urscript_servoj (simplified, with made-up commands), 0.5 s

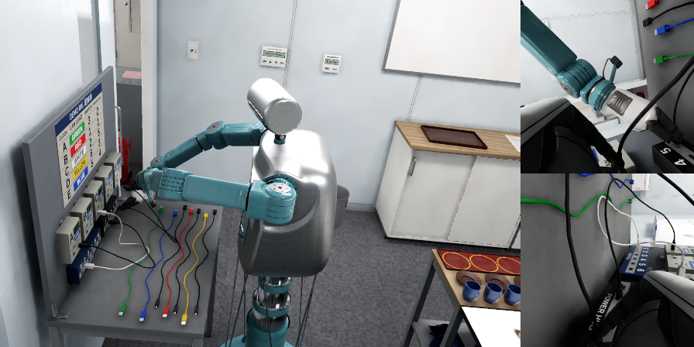R joints 72 43 -101 59 -11 25 24, 630 -262 68, 73 4 -68, -4 100 1, 4, tips 16 34 124, 16 59 126, 7 45 63. L joints 96 -7 -120 64 26 -7 16, 583 -187 207, 78 -24 -58, 29 96 0, 1, tips 16 -35 124, 16 -58 125, 7 -45 63. Torso joints 358. Base. Camera 155 1372 1138, -4 -89 -46, -99 -1 10
right: servoj([1.2571, 0.7442, -1.7693, 1.0382, -0.1992, 0.4379, 0.4157])
right: rq_move(246)
right: set_thumb([0.016, 0.034, 0.124])
right: set_index([0.016, 0.059, 0.126])
right: set_middle([0.007, 0.045, 0.063])
left: servoj([1.6821, -0.1224, -2.0982, 1.1236, 0.4485, -0.1182, 0.2874])
left: rq_move(252)
left: set_thumb([0.016, -0.035, 0.124])
left: set_index([0.016, -0.058, 0.125])
left: set_middle([0.007, -0.045, 0.063])
set_torso([0.358])
set_base([0.000, 0.000, 0.0000])

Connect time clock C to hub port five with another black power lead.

right: servoj([1.3054, 0.6837, -1.8324, 0.9410, -0.2517, 0.5058, 0.4304])
right: rq_move(255)
right: set_thumb([0.019, 0.071, 0.105])
right: set_index([0.024, 0.021, 0.104])
left: servoj([1.6816, -0.1263, -2.1032, 1.1140, 0.4520, -0.1107, 0.2887])
left: rq_move(255)
left: set_thumb([0.015, -0.041, 0.122])
left: set_index([0.017, -0.053, 0.123])
left: set_middle([0.007, -0.045, 0.064])
